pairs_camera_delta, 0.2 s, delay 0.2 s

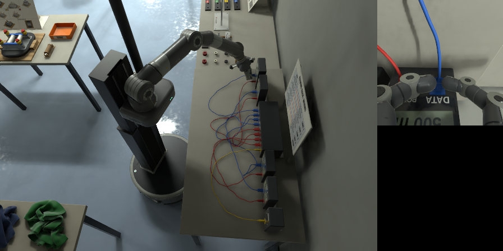R 447 -366 1872, 52 44 73, 8 -88 47, 7, tips 0 -18 158, 30 126 155, 0 13 161, -30 126 156. Base. Camera 1507, -8 -51 -86

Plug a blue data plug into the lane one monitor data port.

position x=+12 y=+1 z=-2 rotation rx=+0.1 ry=+0.1 rz=-0.2 grip=-7 thumb thumb_x=+0 thumb_y=+10 thumb_z=-6 index index_x=+0 index_y=-1 index_z=+0 middle middle_x=+0 middle_y=-14 middle_z=-8 ring ring_x=+0 ring_y=+0 ring_z=+0 | base forward=+0 left=+0 turn_left=+0.0
